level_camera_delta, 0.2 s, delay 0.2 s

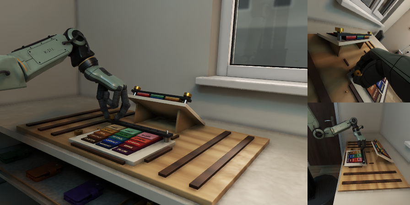R -132 206 816, 1 100 1, 98 -1 -18, 18, tips 20 37 149, 31 74 149, 8 74 149, -13 51 68. Camera 277, 0 20 98, 100 -3 0

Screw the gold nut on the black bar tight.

R501500500499517500503t501499500i500502500m500502500r500499500
